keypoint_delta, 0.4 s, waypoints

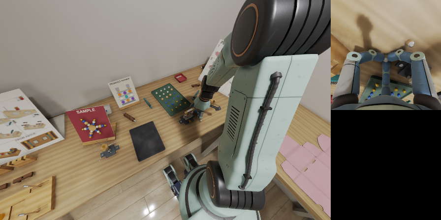R 212 604 395, 0 100 -1, -88 0 -48, 7, tips 0 -12 132, 11 6 132, -9 6 132. Base. Head -28 55. Camera 605, 0 82 57, 100 0 0

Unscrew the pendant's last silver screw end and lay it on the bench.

R500502499493500499507500505t500509494i488492491m512494491 B499500500 E500499
